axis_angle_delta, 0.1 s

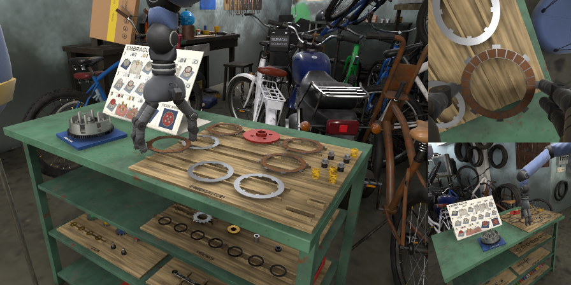R 620 -171 72, 0 1 -100, -68 73 1, 129, tips 0 -77 177, 15 71 178, -15 78 178. Base. Camera -171 -511 403, 90 24 -37, 25 -97 0

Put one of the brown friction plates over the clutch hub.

position: 0.1 0.3 0.4; rotation: -0.69 0.71 -0.13 0.1; gripper: 11.5; thumb: 0.0 0.5 0.1; index: 0.0 -0.7 0.1; middle: 0.0 0.0 0.0
base: 0.0 0.0 0.0
